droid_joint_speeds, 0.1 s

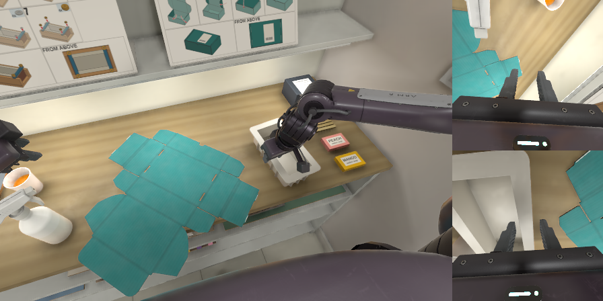R joints 80 66 -100 111 -61 -19 122, 470 -276 74, 26 4 -97, -15 99 0, 40. L joints 114 74 -108 114 -69 -11 69, 534 330 257, 50 0 -87, 75 50 43, 32. Torso joints 819. Base. Head -16 54. Camera 126 -20 660, 56 -16 -81, -28 -96 0

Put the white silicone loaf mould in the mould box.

[0.00, 0.00, 0.00, 0.00, 0.00, 0.00, 0.00, 0.64, 0.00, 0.00, 0.00, 0.00, 0.00, 0.00, 0.00, 0.71, 0.000, 0.000, 0.000, 0.00, 0.00, 0.00]
